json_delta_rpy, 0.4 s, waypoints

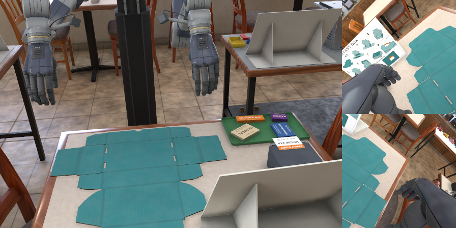R 665 -233 1000, -13 0 -99, 99 0 -13, 70, tips 15 4 124, 21 89 126, 4 90 125, -12 90 122, -27 91 109. L 677 183 998, -13 0 -99, -99 -1 13, 70, tips 15 -5 124, 21 -89 125, 4 -89 125, -12 -90 122, -27 -91 109. Base. Camera 1588 30 1428, -86 7 -50, 10 99 -4

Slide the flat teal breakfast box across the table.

{"right": {"position": {"x": 49.5, "y": 18.6, "z": 13.1}, "rotation": {"roll": -0.1, "pitch": 0.3, "yaw": 0.0}, "thumb": {"thumb_x": 0.1, "thumb_y": -0.4, "thumb_z": 0.4}, "index": {"index_x": 0.0, "index_y": 0.2, "index_z": 0.0}, "middle": {"middle_x": -0.1, "middle_y": 0.3, "middle_z": 0.0}, "ring": {"ring_x": 0.0, "ring_y": -0.2, "ring_z": 0.0}, "little": {"little_x": 0.0, "little_y": 0.7, "little_z": 0.0}}, "left": {"position": {"x": 33.0, "y": 25.8, "z": 12.0}, "rotation": {"roll": -0.1, "pitch": 0.8, "yaw": 0.0}, "thumb": {"thumb_x": 0.1, "thumb_y": 0.2, "thumb_z": 0.0}, "index": {"index_x": 0.0, "index_y": 0.1, "index_z": -0.3}, "middle": {"middle_x": 0.2, "middle_y": -0.6, "middle_z": 0.0}, "ring": {"ring_x": 0.0, "ring_y": 0.5, "ring_z": 0.0}, "little": {"little_x": 0.1, "little_y": -0.9, "little_z": -0.1}}}
